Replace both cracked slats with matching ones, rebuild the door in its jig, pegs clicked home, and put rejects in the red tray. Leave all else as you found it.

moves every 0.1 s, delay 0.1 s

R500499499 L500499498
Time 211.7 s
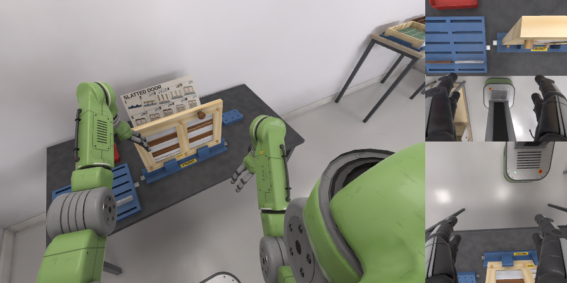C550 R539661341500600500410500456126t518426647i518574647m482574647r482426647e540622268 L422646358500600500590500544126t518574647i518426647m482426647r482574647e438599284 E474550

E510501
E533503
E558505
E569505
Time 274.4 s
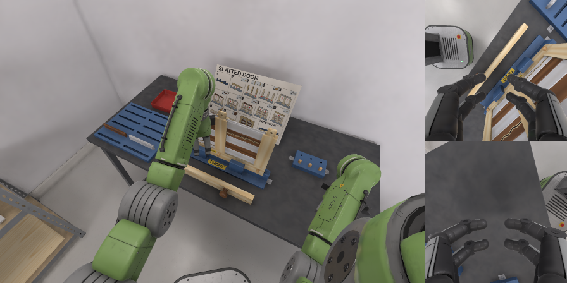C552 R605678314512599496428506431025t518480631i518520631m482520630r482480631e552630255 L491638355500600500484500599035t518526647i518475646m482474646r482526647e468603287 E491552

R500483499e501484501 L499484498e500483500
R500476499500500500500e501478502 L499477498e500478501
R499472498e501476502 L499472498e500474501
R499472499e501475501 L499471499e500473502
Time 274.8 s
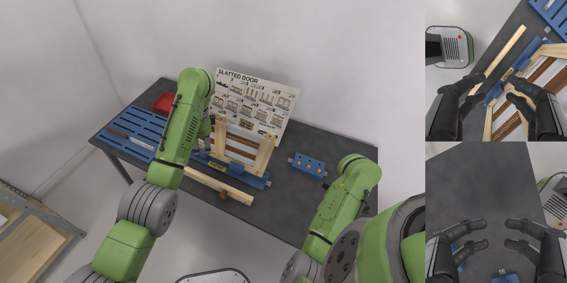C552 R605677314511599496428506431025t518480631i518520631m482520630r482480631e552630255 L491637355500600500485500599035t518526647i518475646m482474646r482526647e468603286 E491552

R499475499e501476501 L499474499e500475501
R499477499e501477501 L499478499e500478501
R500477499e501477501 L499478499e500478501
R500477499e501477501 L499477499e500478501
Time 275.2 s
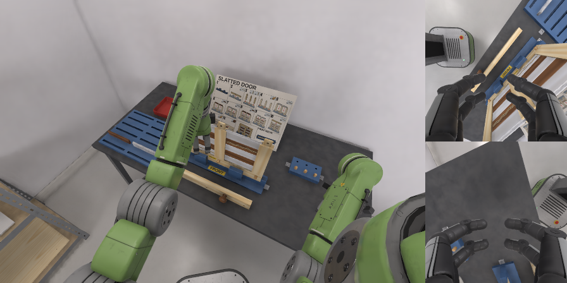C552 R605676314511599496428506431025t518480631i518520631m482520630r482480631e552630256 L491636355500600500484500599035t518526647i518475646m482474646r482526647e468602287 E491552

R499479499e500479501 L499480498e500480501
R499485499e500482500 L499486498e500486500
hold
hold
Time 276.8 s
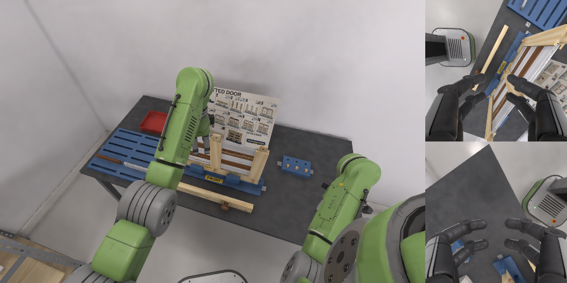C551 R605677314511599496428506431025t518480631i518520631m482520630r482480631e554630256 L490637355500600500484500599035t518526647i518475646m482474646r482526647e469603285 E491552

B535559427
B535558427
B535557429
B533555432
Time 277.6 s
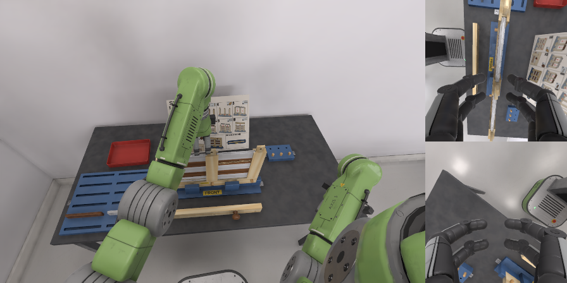C552 R606677314512599496428506431025t518480631i518520631m482520630r482480631e555629255 L491637355500600500485500599035t518526647i518475646m482474646r482526647e470602285 E491552

B511520475
B506511487
hold
hold
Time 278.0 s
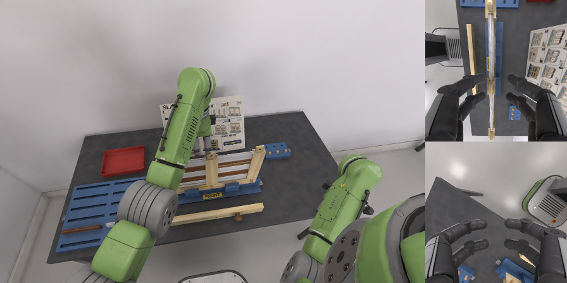C552 R606677313512599496428506431025t518480631i518520631m482520630r482480631e554629255 L491637355500600500485500599035t518526647i518475646m482474646r482526647e469602286 E491552

hold
hold
hold
L496500499
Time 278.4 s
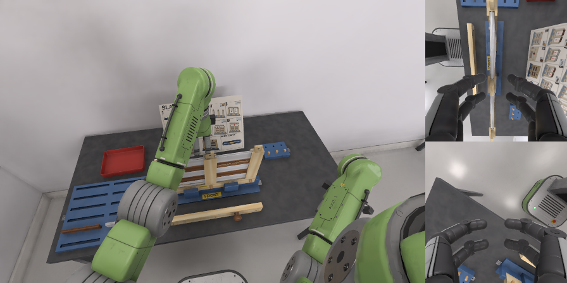C552 R605677314511599496428506431025t518480631i518520631m482520630r482480631e552630256 L491637355499600500485500599035t518526647i518475646m482474646r482526647e467602287 E491552

L492501496t500495500i500504500m500505500r500495500
L488503492
Re500501501 L482508488500499500500t500495500i500504500r500495500e489502487
Re500502501 L479514487t500496500i500504500m500505500r500495500e487503484
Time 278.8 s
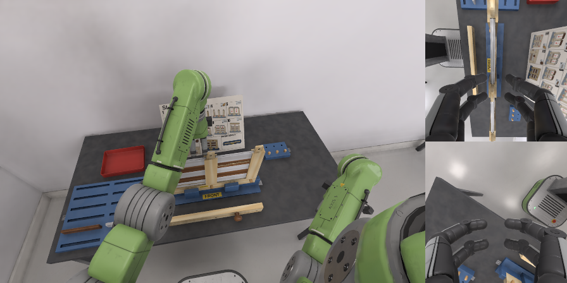C552 R605677314511599496428506431025t518480631i518520631m482520630r482480631e553630255 L487638353500600501484499599027t518521647i518478646m482478646r482522647e466603285 E491552

L485522491t500498499m500503499r500497499e491509489
L493528496t500490496i500514495m500515495r500485495e496513494
L498529499t500499500i500501500m500501500r500499500e498512495
Re500496500 L500525500500500499500t500494499i500508498m500508498r500491498e499513497
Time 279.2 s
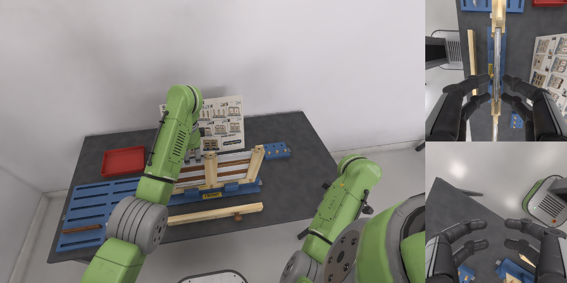C552 R605677314511599496428506431025t518480631i518520631m482520630r482480631e553630256 L483648351500600500484500599012t518514644i518486644m482487644r482513644e463607280 E491552

L500519499t500504503i500495503m500494503r500506503
L499514498
L499508498t500504501r500506502
hold
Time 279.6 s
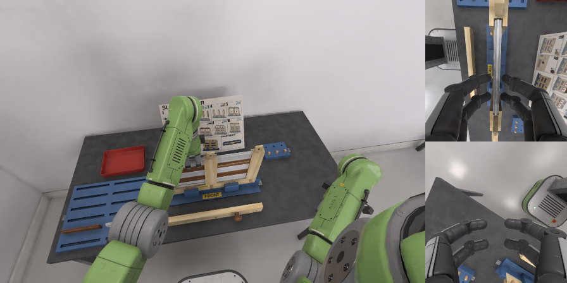C552 R605677314511599496428506431025t518480631i518520631m482520630r482480631e552630255 L483657350501600500484500599017t518517647i518483646m482483646r482517647e462612278 E491552

Lr500501500
hold
Lt500498500i500503500m500503500r500497500
Lt500496500i500505500m500505500r500495500
Lt500496500i500506500m500505500r500495500
Lt500496500i500506500m500506500r500494500
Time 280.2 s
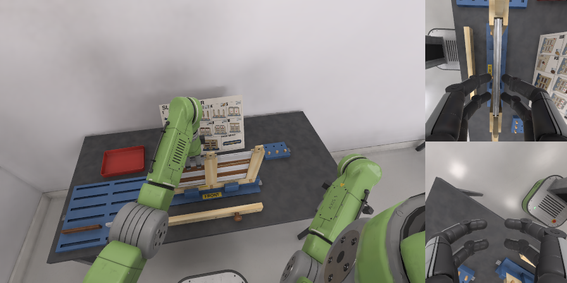C552 R605677314511599496428506431025t518480631i518520631m482520630r482480631e552630256 L483657351501600500484500599013t518515646i518485647m482485647r482515647e462612278 E491552

Lt500496500i500506500m500506500r500494500
Lt500496501i500506500m500506500r500494500
Lt500499500i500503499m500502499r500497499
Lt500494497i500511495m500511495r500489495
Lt500488494i500519490m500519490r500480490
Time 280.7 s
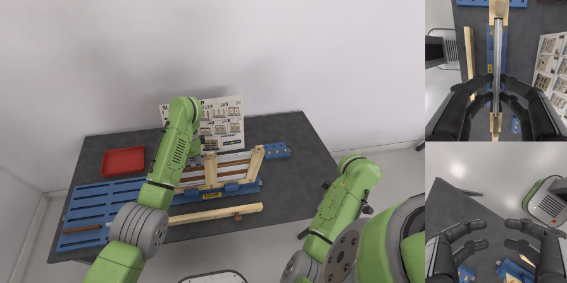C552 R605677314511599496428506431025t518480631i518520631m482520630r482480631e552630256 L483657351501600500484500599007t518512648i518489648m482489648r482512648e462612278 E491552

Lt500484492i500524487m500523487r500476487
Li500523488m500523488
Li500522488m500522489
L499497499t500486493
L499490499
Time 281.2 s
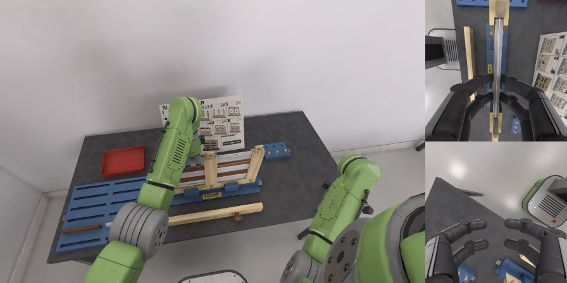C552 R605677314511599496428506431025t518480631i518520631m482520630r482480631e552630256 L483657351501600500484500599004t518511646i518491647m482490646r482510646e462612278 E491552

L499480499
L499468498
L498460498
L491460498
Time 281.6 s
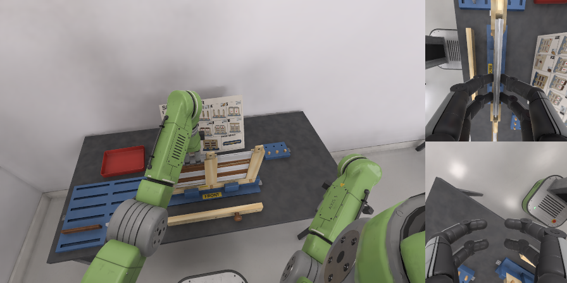C552 R605677314511599496428506431025t518480631i518520631m482520630r482480631e553630255 L483649351501600500484500599004t518511646i518491646m482490646r482510646e462608279 E491552

L481466497
L465479494
L451493492499500501500
L444499492
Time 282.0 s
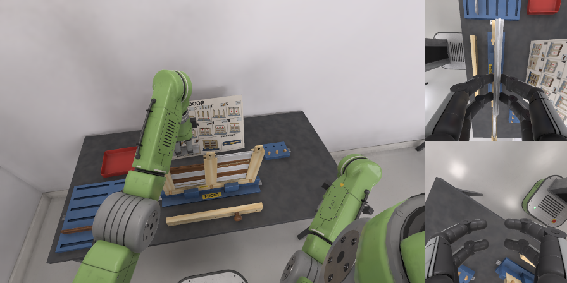C552 R605677314511599496428506431025t518480631i518520631m482520630r482480631e552630256 L475635350501600501484500599004t518511646i518491646m482490646r482510646e459598278 E491552

L443499492
L443499492
L444500491
L445501491e482502495
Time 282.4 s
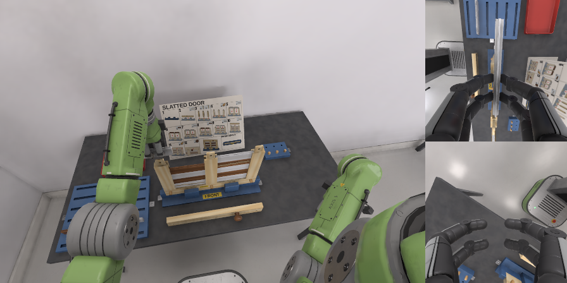C552 R605677314511599496428506431025t518480631i518520631m482520630r482480631e553630256 L451635347501600500484500599004t518511646i518491646m482490646r482510646e451597274 E491552

L445504491e482504496
Re500500500 L446510490500500501500e483508496
L449517488
L454526486
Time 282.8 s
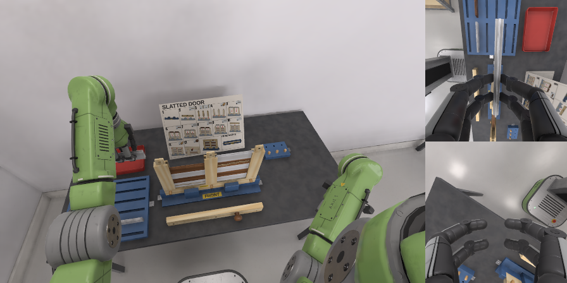C552 R605677314511599496428506431025t518480631i518520631m482520630r482480631e553629256 L428637343500600500484500599004t518511646i518491646m482490646r482510646e443598271 E491552

L458533485
L462538484
L465540484e492519490
L466541484
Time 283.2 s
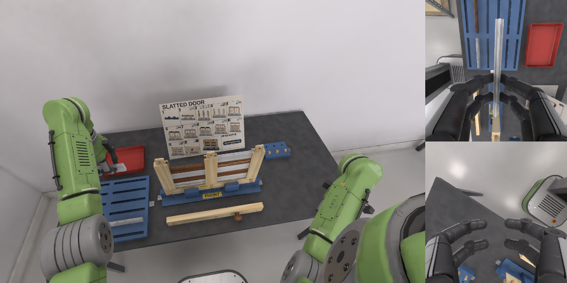C552 R605676314511599496428506431025t518480631i518520631m482520630r482480631e553629256 L410650337500600500484500599004t518511646i518491646m482490646r482510646e437606268 E491552

L467541485
L466541485
L466541485
L466541485
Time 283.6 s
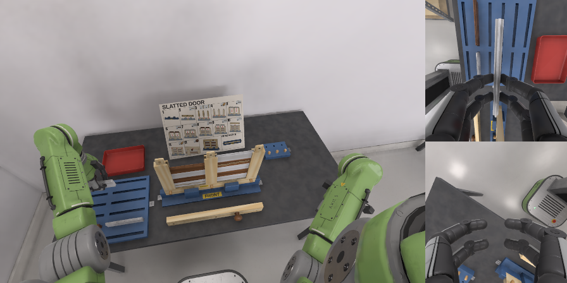C552 R605676314511599496428506431025t518480631i518520631m482520630r482480631e553629256 L396668331500600499484501599004t518511646i518491646m482490646r482510646e433614265 E491552

L466541484
L466540485501501502500
L467541485
L469541486
